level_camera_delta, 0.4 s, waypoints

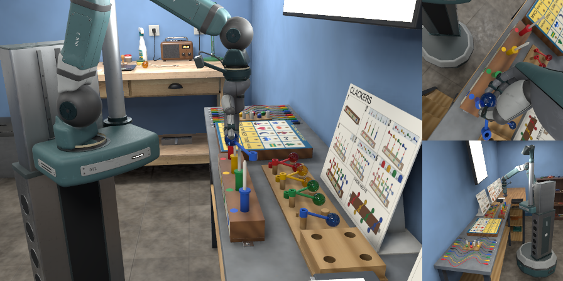R 40 312 946, -3 80 -60, 6 60 79, 26, tips 15 25 124, 24 65 126, 6 66 125. Base. Camera 541, -1 32 95, 100 2 0

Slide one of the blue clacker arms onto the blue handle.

R469499504502461505485t503528491i498485495m500487495 B500500500
